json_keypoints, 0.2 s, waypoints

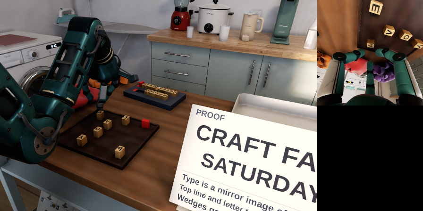R 490 101 81, 2 32 -95, -97 25 6, 32, tips 0 -24 152, 21 12 152, -21 12 152. Base. Camera 1 -355 406, 79 39 -47, 45 -89 2
{"arm": {"points": [487.1, 62.3, 194.5, 515.2, 94.8, 79.5, 464.8, 107.7, 82.6], "thumb": [0.0, -24.5, 152.4], "index": [21.2, 12.2, 152.4], "middle": [-20.9, 12.1, 152.4]}, "base": [0.0, 0.0, 0.000]}

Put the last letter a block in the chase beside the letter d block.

{"arm": {"points": [488.1, 62.4, 192.1, 515.7, 95.1, 77.1, 465.5, 108.0, 80.4], "thumb": [0.0, -24.0, 152.3], "index": [21.3, 12.2, 152.4], "middle": [-21.1, 12.1, 152.5]}, "base": [0.2, 0.0, 0.000]}
